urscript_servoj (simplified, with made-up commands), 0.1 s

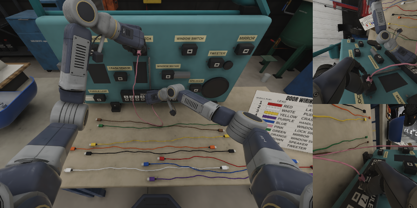R joints 15 65 -82 56 83 -36 -87, 657 27 134, 67 4 -74, -19 98 -11, 0, tips 20 40 122, 16 65 126, 7 45 63, -10 43 56, -22 42 51. L joints 12 75 -22 75 57 -91 -73, 633 82 462, 69 -2 -73, 4 100 1, 11, tips 15 -29 124, 15 -65 126, 6 -44 74, -10 -40 66, -21 -40 59. Torso joints 591. Base. Head 0 48. Camera 109 2 710, 67 0 -74, 0 -100 0
right: servoj([0.2639, 1.1283, -1.4256, 0.9820, 1.4531, -0.6300, -1.5198])
right: rq_move(255)
right: set_thumb([0.020, 0.040, 0.122])
right: set_index([0.016, 0.065, 0.126])
right: set_middle([0.007, 0.045, 0.063])
right: set_ring([-0.010, 0.043, 0.056])
right: set_little([-0.022, 0.042, 0.051])
left: servoj([0.2167, 1.3118, -0.3897, 1.3060, 0.9950, -1.5912, -1.2680])
left: rq_move(227)
left: set_thumb([0.015, -0.029, 0.124])
left: set_index([0.015, -0.065, 0.126])
left: set_middle([0.006, -0.044, 0.074])
left: set_ring([-0.010, -0.040, 0.066])
left: set_little([-0.021, -0.040, 0.059])
set_torso([0.591])
set_base([0.000, 0.000, 0.0000])
set_head([0.0005, 0.8383])

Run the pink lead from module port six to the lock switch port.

right: servoj([0.2734, 1.1048, -1.3808, 0.9467, 1.5063, -0.6171, -1.6045])
right: set_thumb([0.018, 0.064, 0.111])
right: set_index([0.020, 0.034, 0.112])
right: set_middle([0.007, 0.044, 0.063])
right: set_ring([-0.011, 0.043, 0.056])
right: set_little([-0.021, 0.042, 0.051])
left: servoj([0.2148, 1.3130, -0.3907, 1.3003, 0.9942, -1.5887, -1.2700])
left: rq_move(226)
left: set_index([0.016, -0.065, 0.126])
left: set_middle([0.007, -0.044, 0.073])
left: set_ring([-0.010, -0.041, 0.066])
left: set_little([-0.022, -0.040, 0.059])
set_base([0.000, 0.000, -0.0002])
set_head([0.0035, 0.8373])
